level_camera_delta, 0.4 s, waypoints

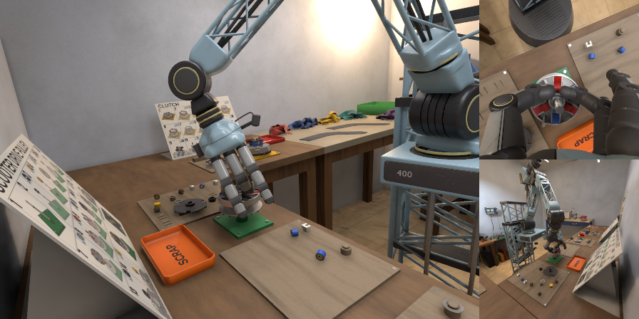R -1 243 627, 38 92 -6, 9 -10 -99, 6, tips 0 -18 158, 30 94 177, 0 11 161, -30 95 176. Base. Camera 321, -2 26 97, 100 9 0

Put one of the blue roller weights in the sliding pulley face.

R500472500500500500511t500494500i500514493m500508500r500514493 B500500500
